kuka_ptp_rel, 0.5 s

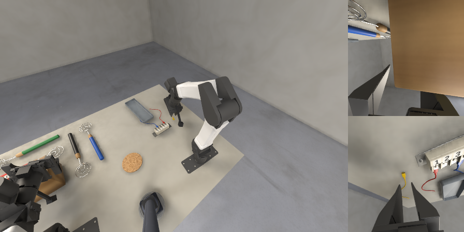R joints -4 -7 130 31 90 4, 350 -318 44, 43 -3 -90, 13 99 3, 26. L joints -4 -49 169 -18 79 -16, 353 300 118, 97 -12 -20, 16 96 23, 75. Camera -94 -42 642, 55 -35 -76, -53 -84 0

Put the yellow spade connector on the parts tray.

R: PTP_REL {A1 -0.31, A2 0.43, A3 1.53, A4 -2.00, A5 -0.12, A6 0.39}
